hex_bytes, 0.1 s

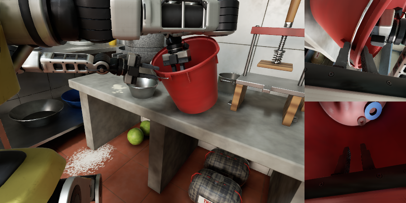R 132 229 736, 25 96 -14, 85 -28 -44, 22. L 18 188 695, 95 19 25, 19 -98 2, 26. Camera 395, 1 42 91, 100 -3 0

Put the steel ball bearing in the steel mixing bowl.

83684F90C7D47F07AFCBB800800800800800800CA5
